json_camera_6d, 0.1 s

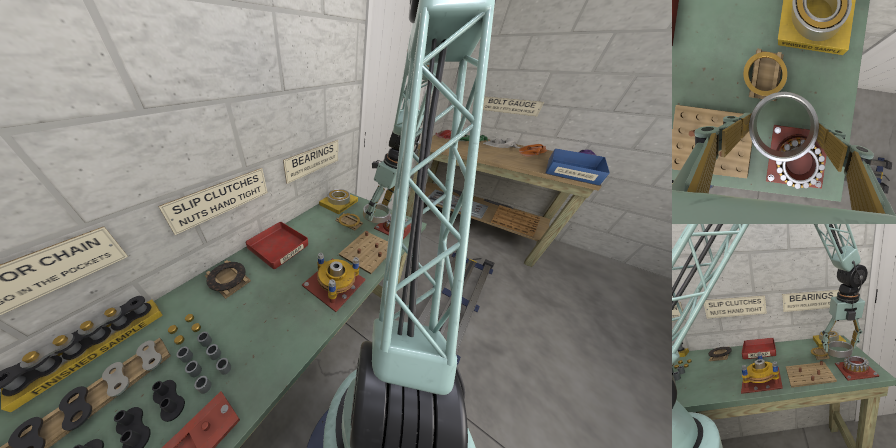R 191 -65 1030, -15 71 69, 64 -46 61, 123. Base. Camera 670, 0 -79 -61
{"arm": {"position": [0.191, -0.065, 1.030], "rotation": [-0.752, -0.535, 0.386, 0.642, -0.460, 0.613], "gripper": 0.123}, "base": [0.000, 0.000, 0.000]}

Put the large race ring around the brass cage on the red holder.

{"arm": {"position": [0.243, -0.061, 1.022], "rotation": [-0.752, -0.527, 0.395, 0.644, -0.464, 0.608], "gripper": 0.114}, "base": [0.000, 0.000, 0.000]}
